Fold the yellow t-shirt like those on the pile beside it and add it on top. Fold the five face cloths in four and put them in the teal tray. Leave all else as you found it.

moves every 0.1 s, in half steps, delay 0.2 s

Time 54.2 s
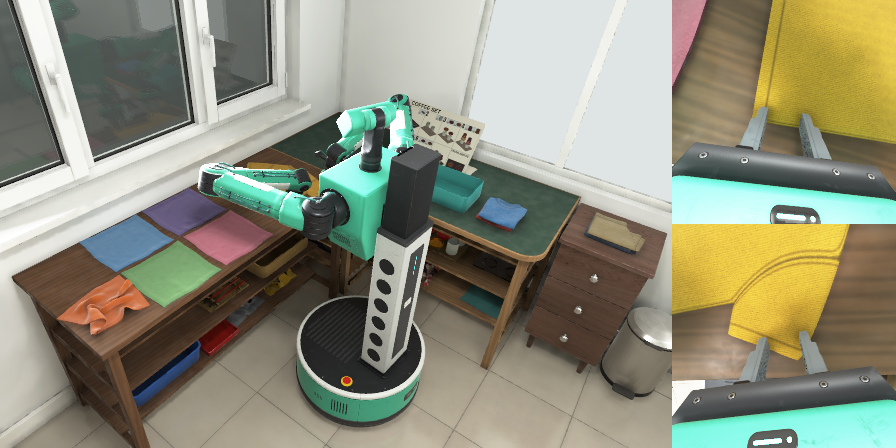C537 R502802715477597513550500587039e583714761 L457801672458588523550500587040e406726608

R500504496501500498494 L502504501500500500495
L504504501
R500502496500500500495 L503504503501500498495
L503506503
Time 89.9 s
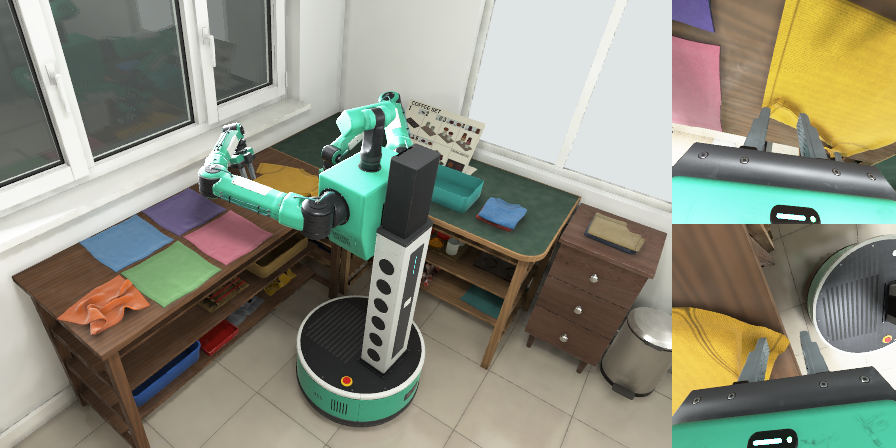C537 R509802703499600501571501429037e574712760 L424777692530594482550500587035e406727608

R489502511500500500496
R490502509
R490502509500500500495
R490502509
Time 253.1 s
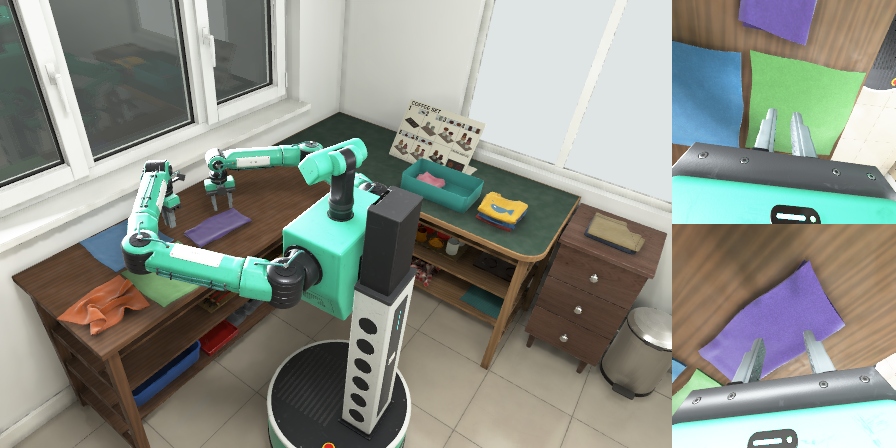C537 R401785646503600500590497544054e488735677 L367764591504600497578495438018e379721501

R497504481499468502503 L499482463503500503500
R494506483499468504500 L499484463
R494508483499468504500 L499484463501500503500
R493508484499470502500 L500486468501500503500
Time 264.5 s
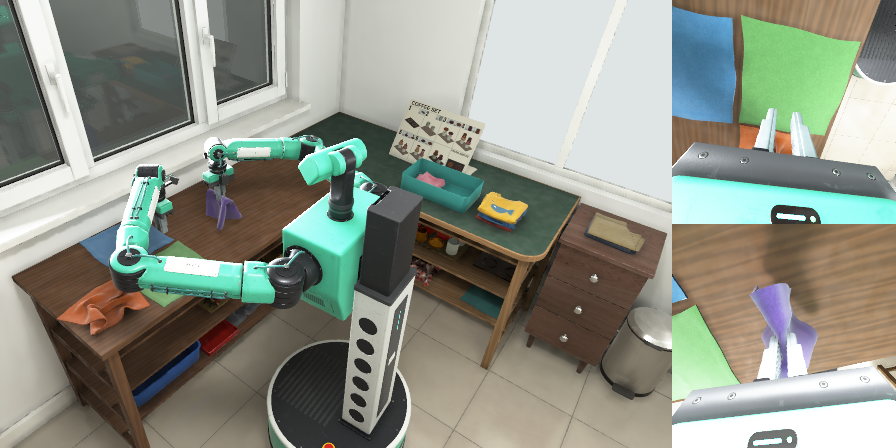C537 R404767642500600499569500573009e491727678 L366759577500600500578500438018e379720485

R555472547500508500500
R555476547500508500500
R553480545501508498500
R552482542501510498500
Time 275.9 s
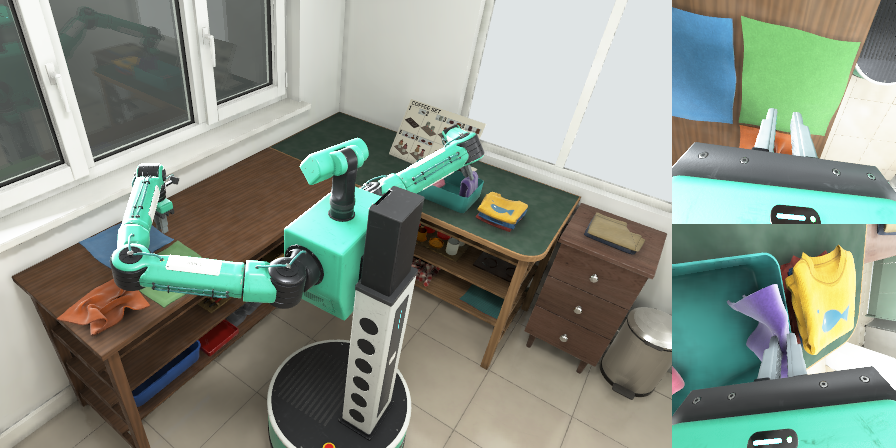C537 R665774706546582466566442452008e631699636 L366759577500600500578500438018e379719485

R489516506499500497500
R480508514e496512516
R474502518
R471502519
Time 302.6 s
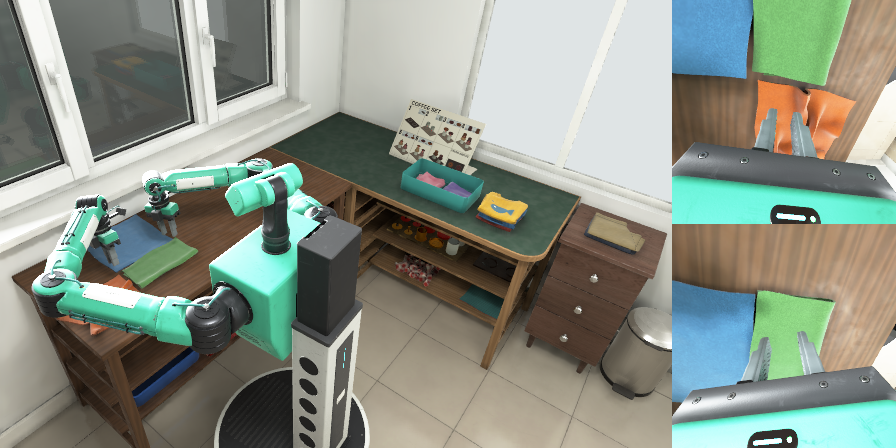C537 R361784600509600498597491478034e443734637 L328778554511599491578486439019e336727465

R500500478499468502506 L499476465503500503500
R500498478499468504500 L499472465
R499498480499468504503 L499472465501500503500
R497500480499468502500 L501476464503500503500
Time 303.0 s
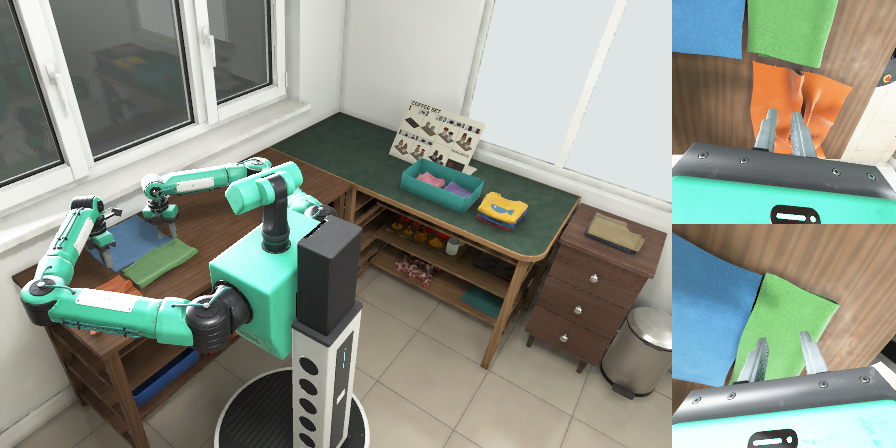C537 R360784595507600500600493502040e441733636 L327773546509599493578489438019e335725456

R497500480499468502504 L501478464503500503500
R497502480499468502500 L499476465501500503500
R499502480499468504500 L499476465501500503500
R497502480499468504500 L499478465503500503500
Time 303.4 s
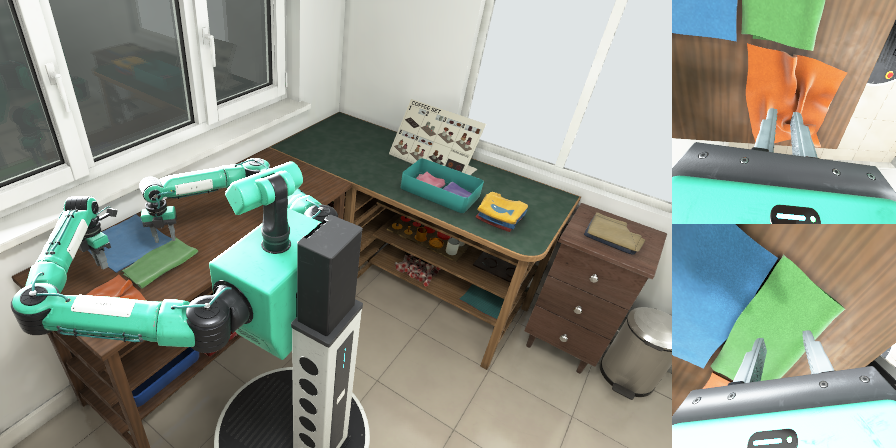C537 R359784591505600500596495526047e439734635 L327768539506600495578492438019e335723448

R497502481499468502506 L499478463503500503500
R497504481499468502500 L499480463501500503500
R496506483499468502503 L499482463501500503500
R496508483499468504500 L499482463503500503500
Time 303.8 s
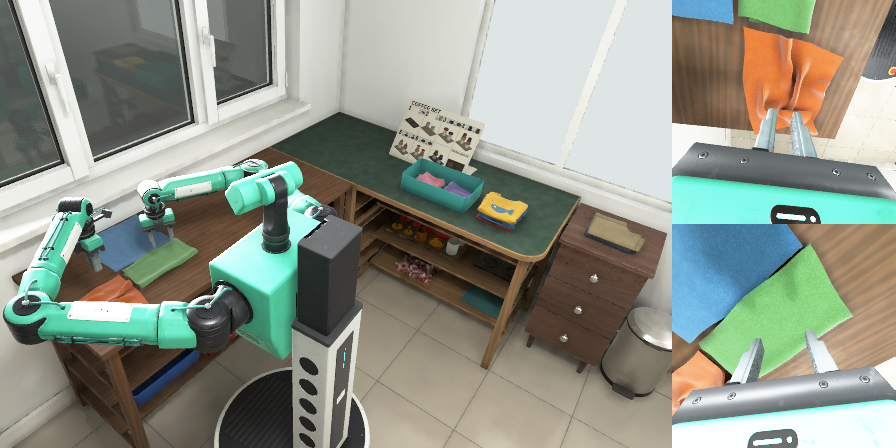C537 R358785587503600501587497549053e438734633 L326764531504600497579495438019e336722439

R494508483499468504500 L499482463503500503500
R496508483499470502500 L501484466501500503500
R495508485499474502504 L499488470501500503500e507490472
R497508490499480502500 L499490476e505496476
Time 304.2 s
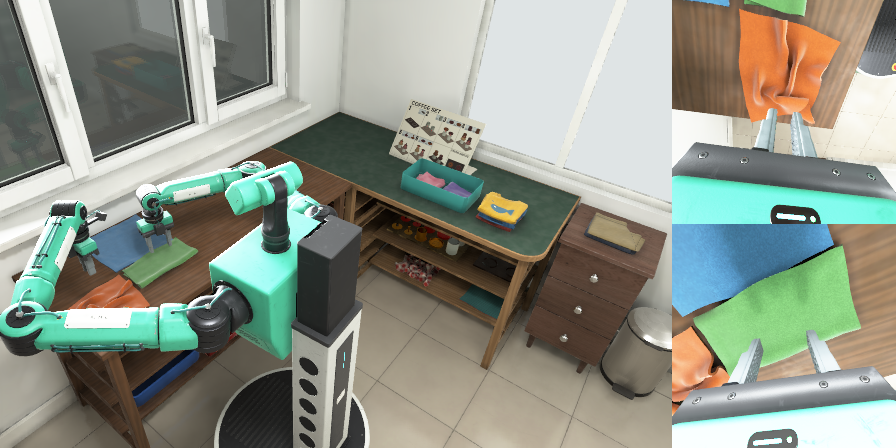C537 R357787583501600500572499569056e436736632 L325760523502600499579498438019e337722431

R498504493499486502500 L502492484e503500488
hold
hold
hold
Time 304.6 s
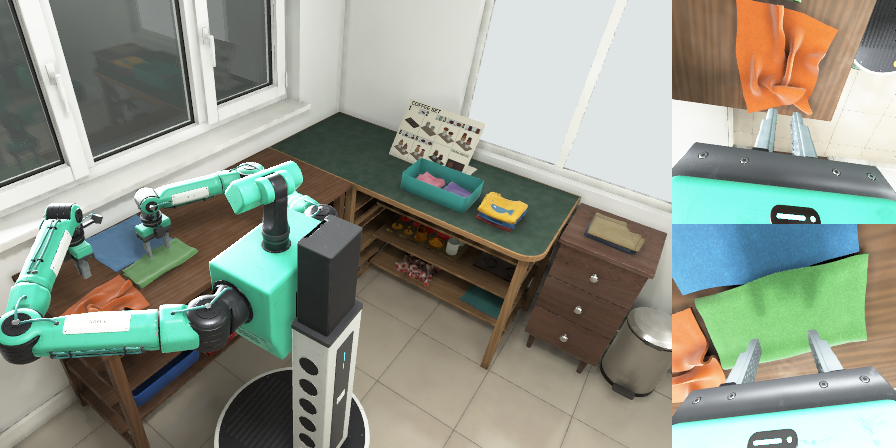C537 R356789581500600500562500578060e435736631 L325759518501600500579499438019e338721427

hold
hold
R504498501 L504498501
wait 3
R501504498
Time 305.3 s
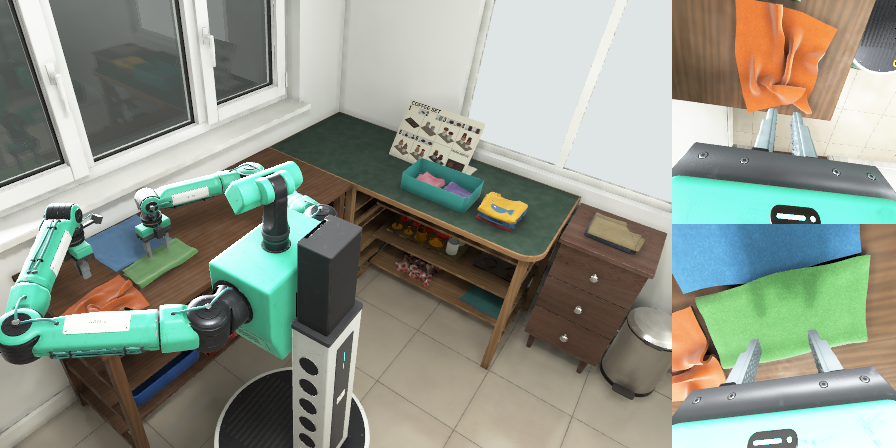C537 R356788581500600500563500578060e435736631 L325759518501600499579499438019e338721427

R497514497502498501500
R494524493
R494530493500498500500
R498534495
R501534498 L504496501
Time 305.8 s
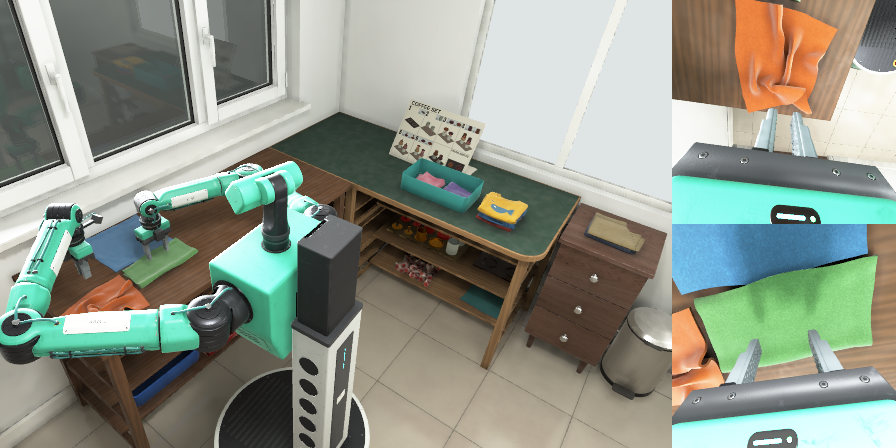C537 R354793580500600500562500579060e434738630 L325759518501600499579499438019e338721427

R502526501
R504516501
hold
R503500499
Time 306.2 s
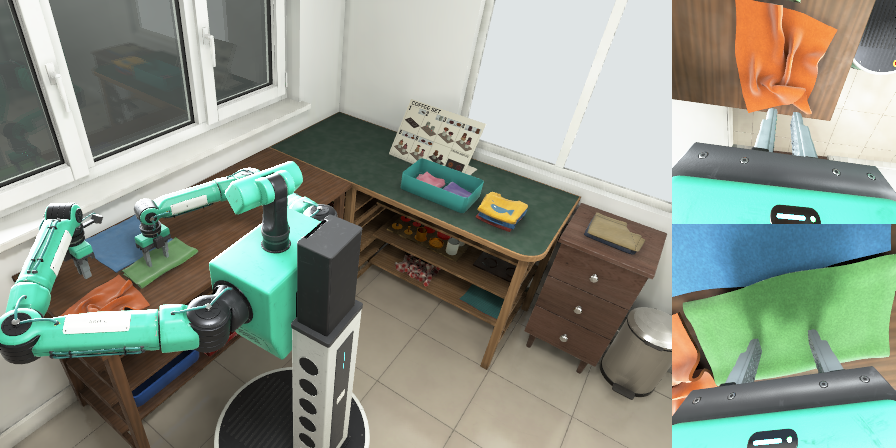C537 R354799580500600500561500579060e434742629 L325759519501600499579499438019e338720427

hold
hold
R502500501
R502502501
R502506501
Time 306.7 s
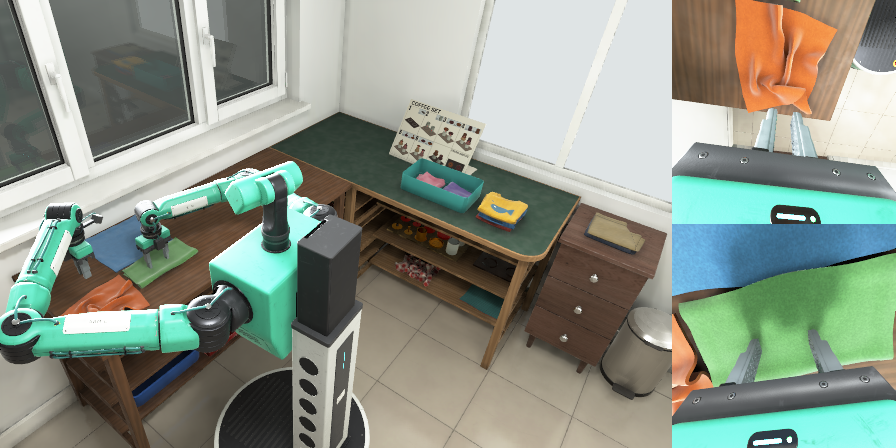C537 R354800580500600500561500579060e434742629 L325759519501600499579499438019e338720427

R502508501
R504508501
R504508501
R502508501
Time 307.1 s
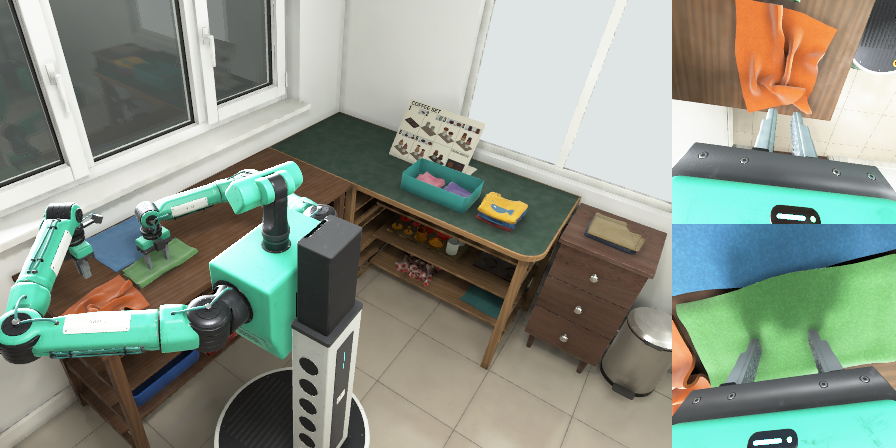C537 R354801580500600500561500579060e434742629 L325759518501600500579499438019e338720427

hold
R504508501500500500495
hold
hold
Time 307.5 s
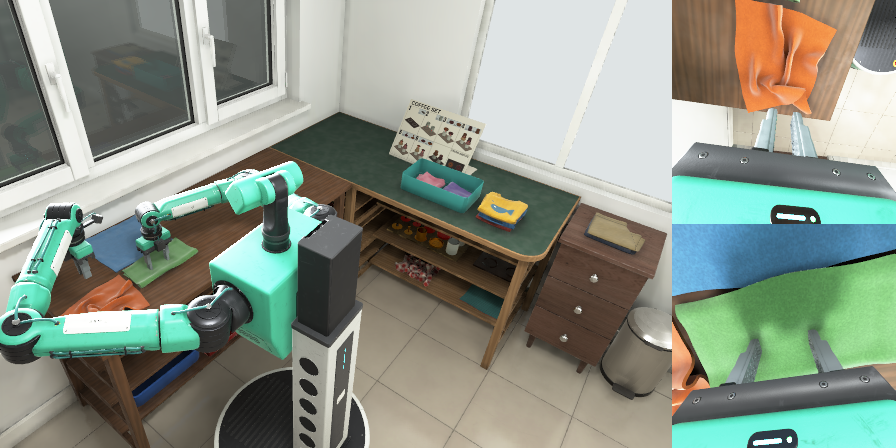C537 R354801580499600500561500579055e434743629 L325759518501600500579499438019e338721428

R502508501501500498497
hold
R504506501
R504506501500500500497
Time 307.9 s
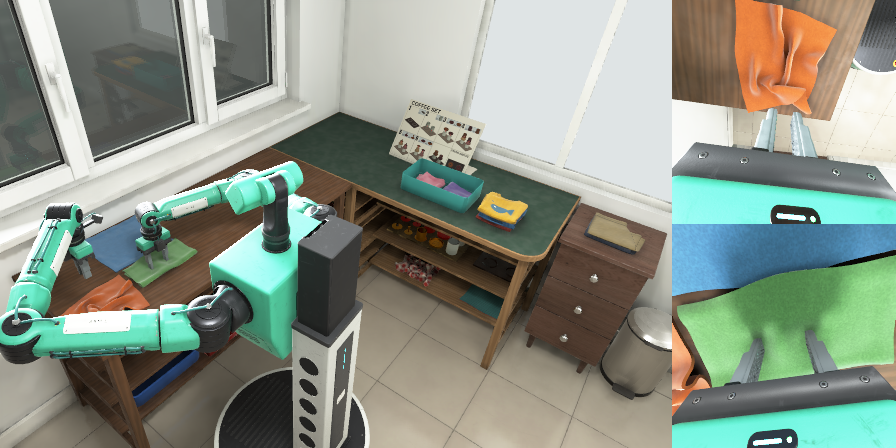C537 R354801580500600501561500579053e434742629 L325759518501600500579499438019e338721428

hold
R502508501500500500495
hold
R504506501500500500495
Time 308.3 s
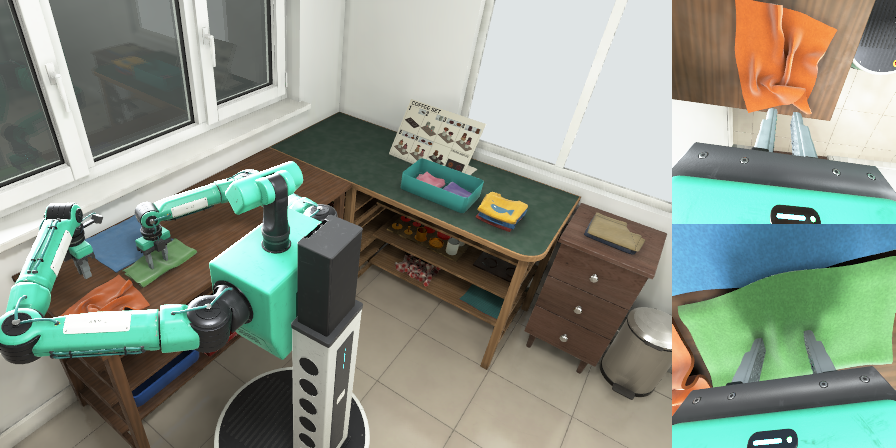C537 R354801580500600500561500579045e434743629 L325759518501600500579499438019e338721428

hold
R504508501500500500495
hold
R504508501500500500497
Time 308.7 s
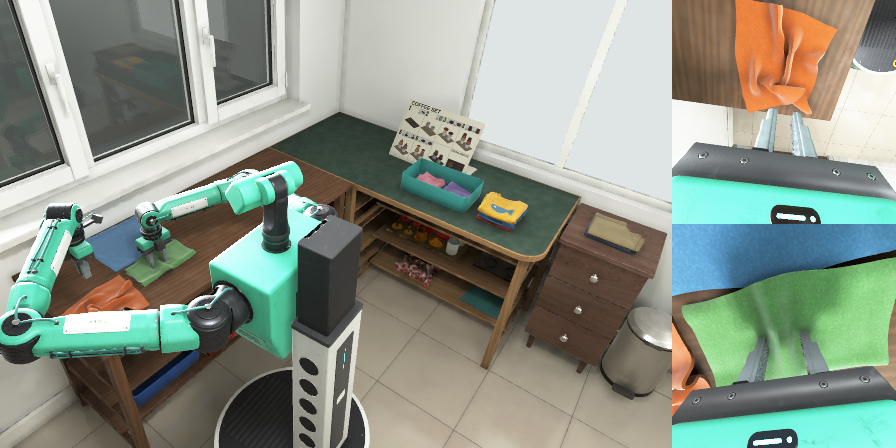C537 R354801580500600500561500579036e434743629 L325759518501600500579499438019e338721428

hold
R502506501500500500497
hold
R504508501501500498495
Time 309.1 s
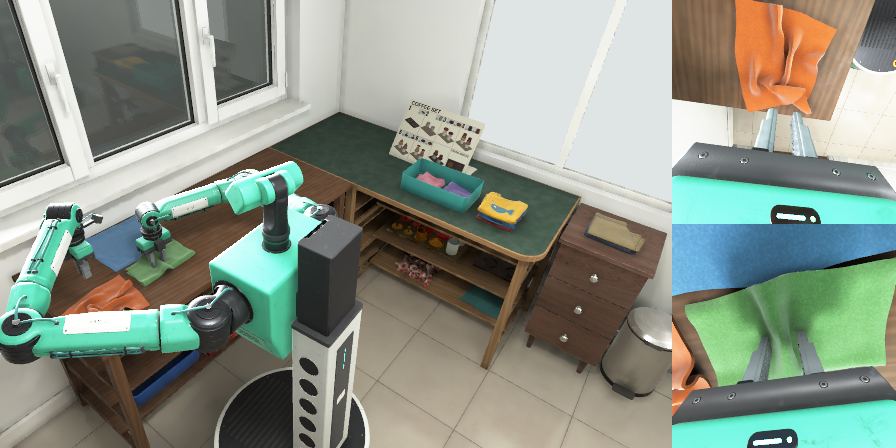C537 R354801580499600500561500579031e434743629 L325759518501600500579499438019e338721428

hold
R504508501500500500497
hold
R504506501500500500497
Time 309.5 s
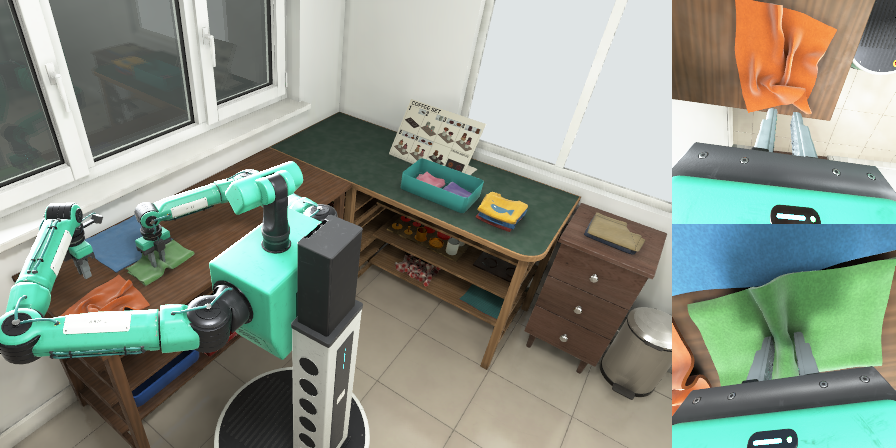C537 R354801580500600501561500579024e434742629 L325759518501600500579499438019e338721428

hold
R504508501500500500497
hold
R504508501500500500496
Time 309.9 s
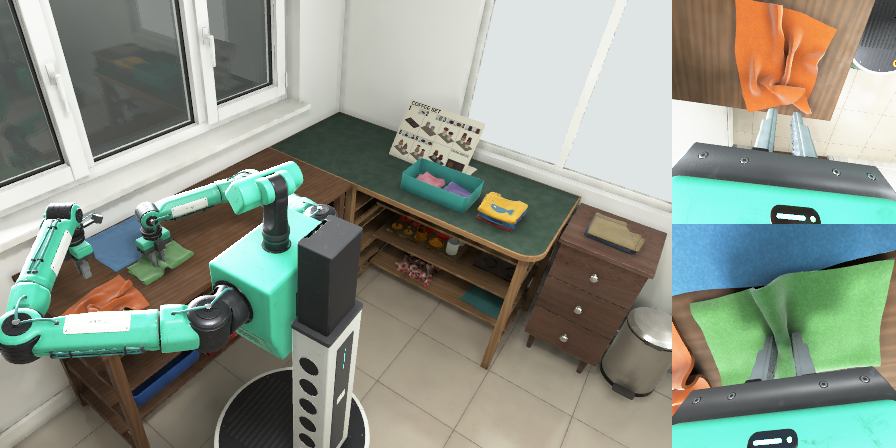C537 R354801580499600500561500579019e434742629 L325759518501600500579499438019e338721428

hold
R502508501501500498493
hold
R504508501500500500495
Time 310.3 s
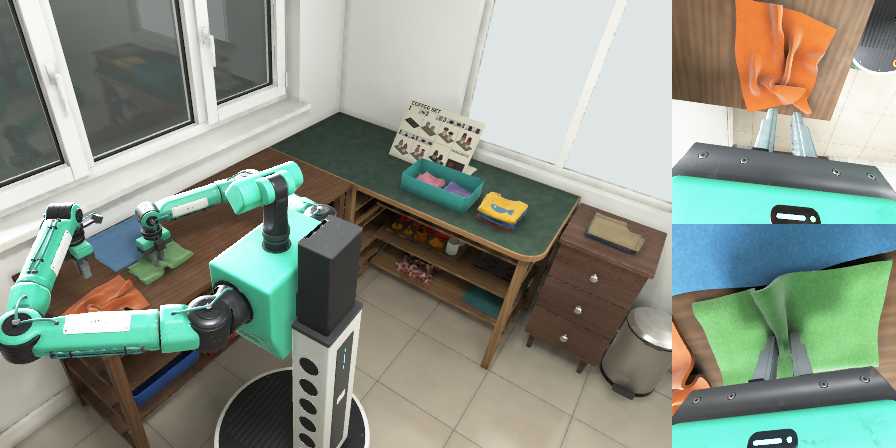C537 R354801580500600501561500579012e434742629 L325759518501600500579499438019e338720428

hold
R502508501500500500495
R502508501500500500495
R502508501500500500495
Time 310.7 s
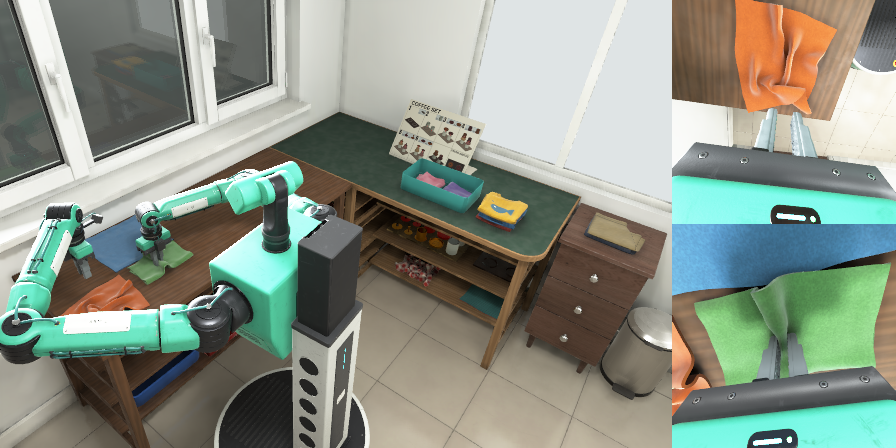C537 R354801580500600501561500579009e434742629 L325759519501600500579499438019e338721428

R504508501500502500495
hold
R502508501
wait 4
R502496501
R502482501
R502462501498500499500
R504442500
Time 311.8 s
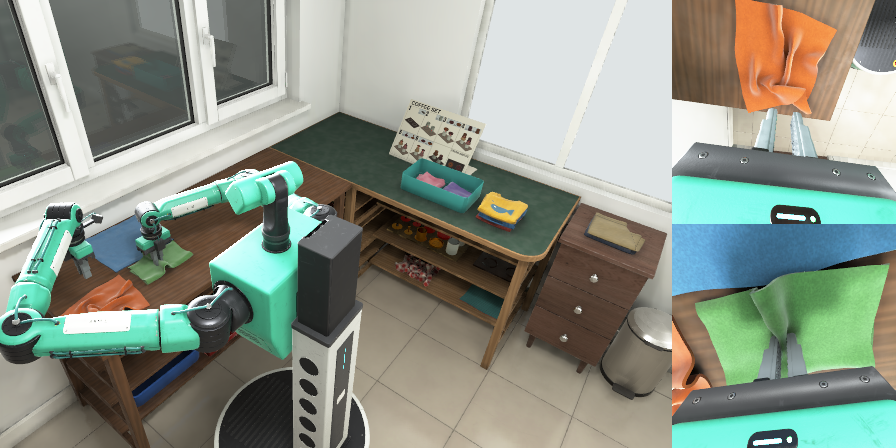C537 R354800580500600501561500579008e434741629 L325759519501600499579499438019e338721428

R504430500
R504426500
R508426501
R512426503
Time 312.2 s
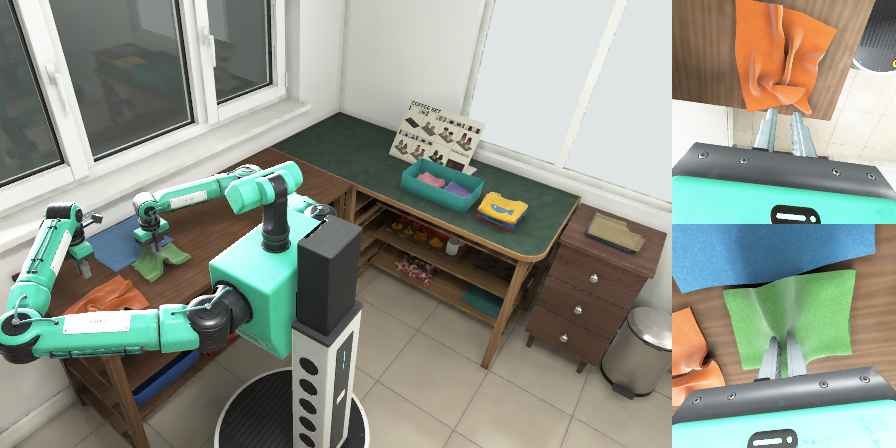C537 R354788580500600500561500579008e434735630 L325759519501600499579499438019e338720427

R513432505
R516440508500502500500
R521450519500504500500
R527458530498508499500
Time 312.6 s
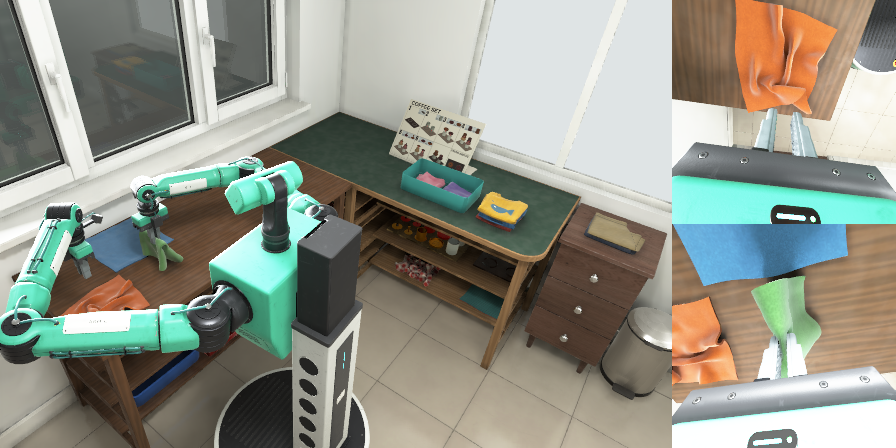C537 R357771581500600500562500579008e435727631 L325759519501600500579499438019e338720427

R535462542498510499500
R540466550500510500500
R546470557500510500500
R549474560501510498500
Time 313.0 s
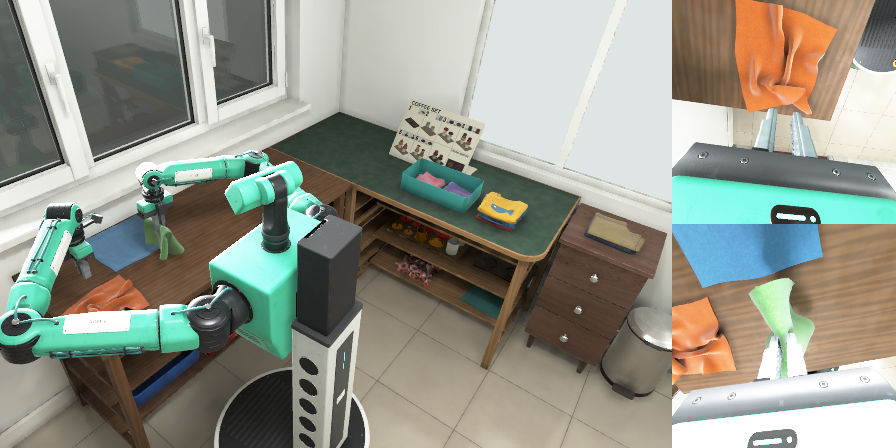C537 R363763589500600499566500575008e443724637 L325759519501600500579499438019e338720427

R548478559501510498500
R547482555500510500500
R546484552500510500500
R544486552500510500500
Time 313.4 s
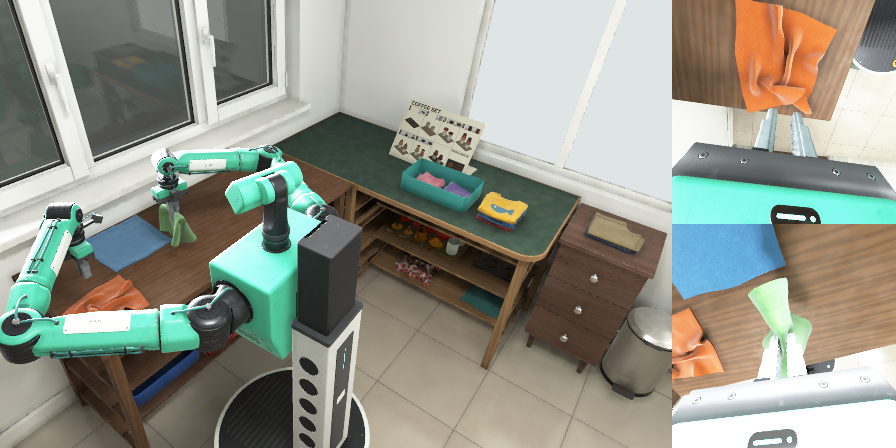C537 R373759602500600500571500570008e455723644 L325759519501600499579499438019e338720427

R544488552500512500500
R544488552500512500500e552484520
R544488552500512500500e557470518
R547488551500512500500e558478516
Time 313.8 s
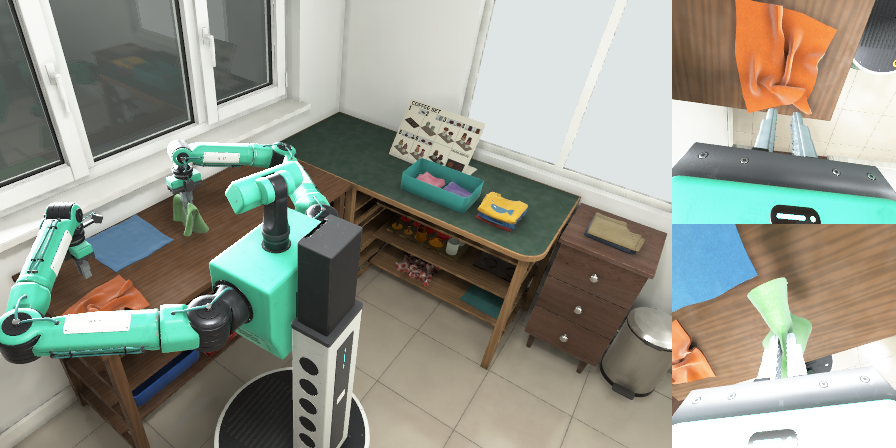C537 R383756613500600499576500565008e467722650 L325759519501600499579499438019e338720427

R547490551500512500500e550500515
R546492552501510498500e546508514
R546494552501510498500e547506512
R546494552500512500500e549506511
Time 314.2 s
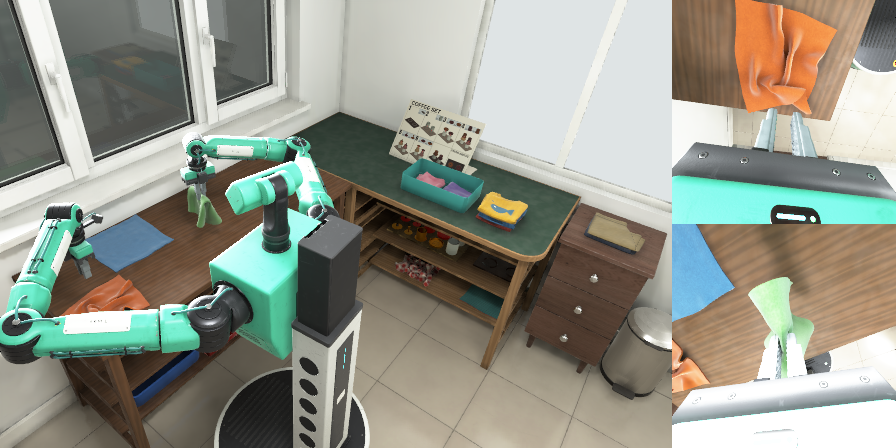C537 R391754623500600499580500559008e479720653 L325758519501600499579499438019e338720427

R545494550500512500500e550502509
R541496544500510500500
R531496531500508500500
R522498521
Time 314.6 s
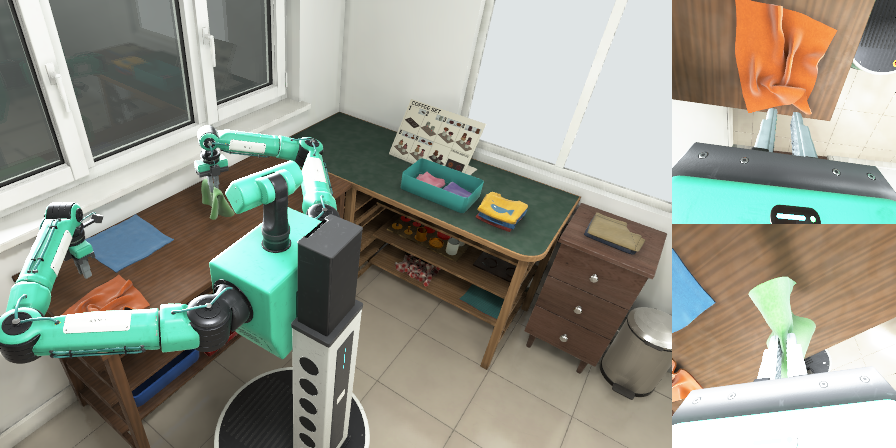C537 R401754635500600499585500553008e491720655 L325759519501600499579499438019e338721427

R511498511
hold
R501498498502504501500
hold
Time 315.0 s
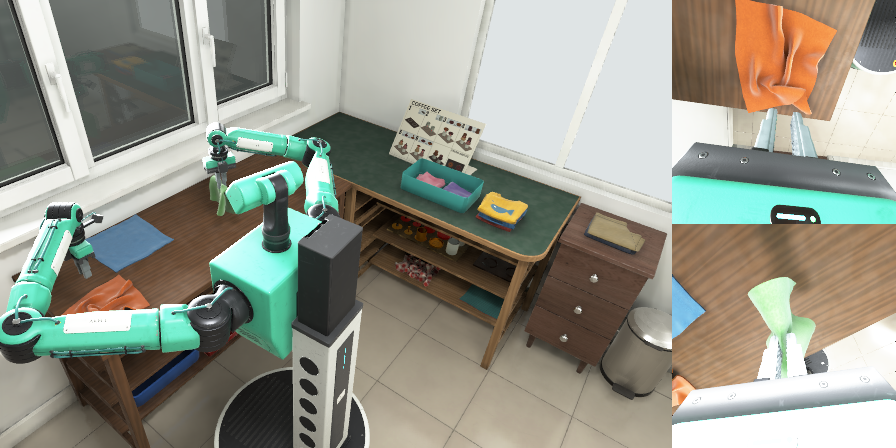C537 R404753639500600499586500552008e494721656 L325759519501600499579499438019e338720428

R503498499500502500500
hold
hold
B500498500
